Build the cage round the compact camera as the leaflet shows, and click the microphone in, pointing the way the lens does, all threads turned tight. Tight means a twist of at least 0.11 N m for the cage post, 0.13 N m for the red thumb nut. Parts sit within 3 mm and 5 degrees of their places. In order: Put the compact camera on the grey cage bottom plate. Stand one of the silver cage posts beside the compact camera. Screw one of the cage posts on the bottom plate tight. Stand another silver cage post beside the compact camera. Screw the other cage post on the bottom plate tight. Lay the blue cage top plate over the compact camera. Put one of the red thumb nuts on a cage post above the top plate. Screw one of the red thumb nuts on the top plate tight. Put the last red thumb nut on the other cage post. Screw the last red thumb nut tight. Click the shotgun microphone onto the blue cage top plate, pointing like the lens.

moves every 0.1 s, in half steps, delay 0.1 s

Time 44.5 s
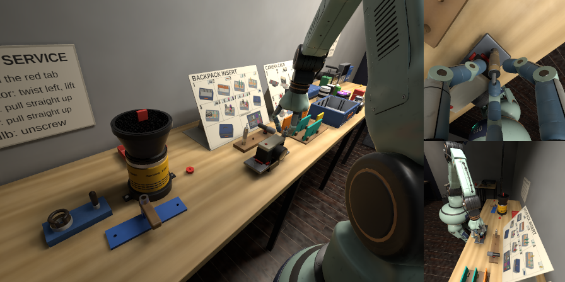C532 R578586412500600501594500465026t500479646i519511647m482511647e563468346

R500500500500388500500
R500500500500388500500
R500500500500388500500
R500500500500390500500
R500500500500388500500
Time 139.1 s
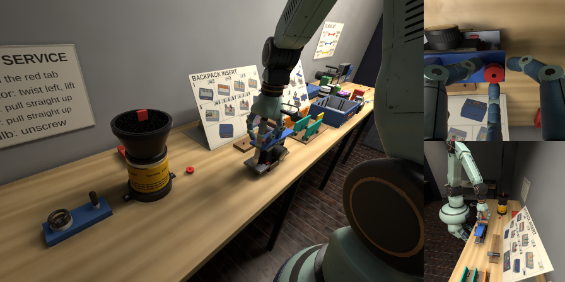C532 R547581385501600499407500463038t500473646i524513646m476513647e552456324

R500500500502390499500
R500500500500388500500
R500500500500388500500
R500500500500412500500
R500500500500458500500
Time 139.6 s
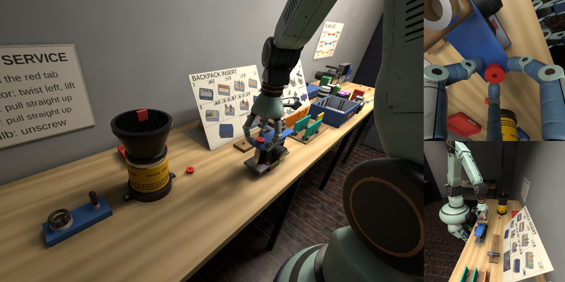C532 R547581385501600500478500402038t500473646i524513646m476513647e552456324

R500500500500490500500
hold
hold
Rt500505500i496498500m505497499
hold
Rt500505500m505498500
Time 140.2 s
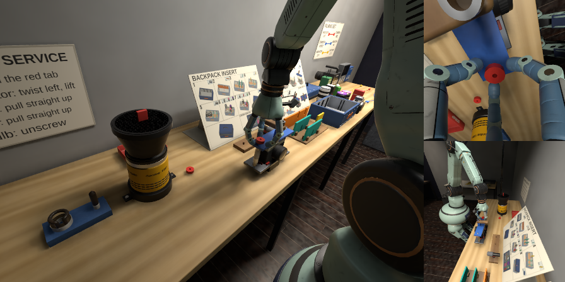C532 R547581385501600500483500401032t500477646i521512646m479512646e552456324

Rt500505500i496498500m504498500
Rt500505500i496498500m504498500
Rt500499500i496498500m504498500
Rt500505498i495497498m506497498
Rt500516492i482489489m519489489
R500500500t500526486i471483479m529483478
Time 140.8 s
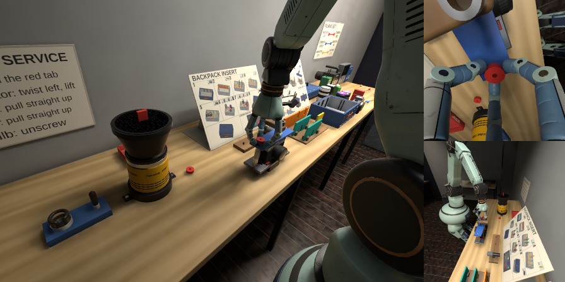C532 R547581385501600500483500402024t500480647i518510647m483510647e552456324

Rt500528483i468481475m532481474
R500498500500524500500t500527484i469482476
R500498500500568500500m531482476
R500498500500602500500m530481476
R502498499500612500500i468484476
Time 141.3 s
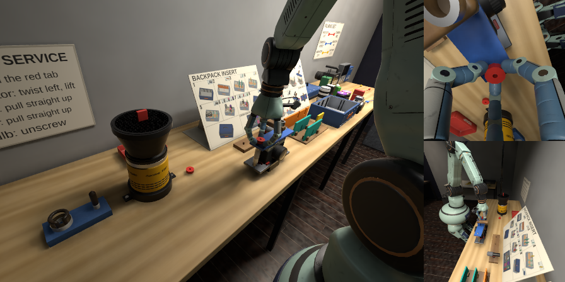C532 R547581385501600500452500413021t500482646i518508645m486510645e552456324

R502498499500612500500
R499498498498612501500
R499498498498612501500m529479476
R499498498498612501500
R499498498500612500500
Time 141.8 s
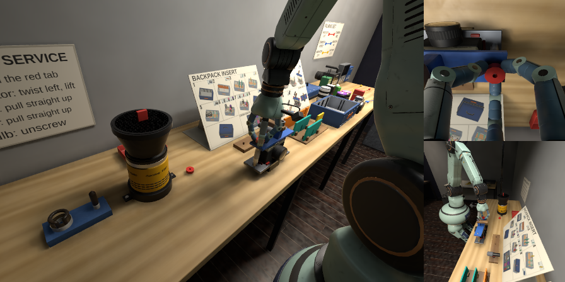C532 R548581385500600499400500498021t500482646i517508645m485510645e552456325

R499498498500612500500i468485477
R499496498498610501500
R497496500498612501500
R497498500500612500500
R497498500500612500500
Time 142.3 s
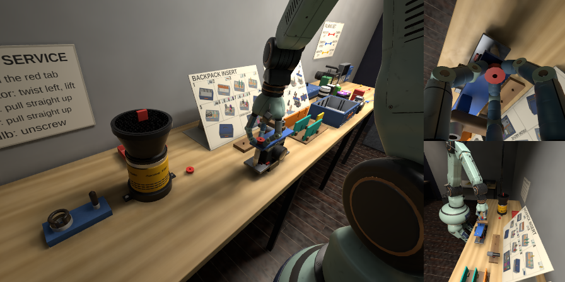C532 R548581385500600499448501586020t500482646i517509645m485509645e552456325

R498496501500612500500
R498496501500612500500
R498496501501612502500
R498496501501612502500
R498496501500612500500
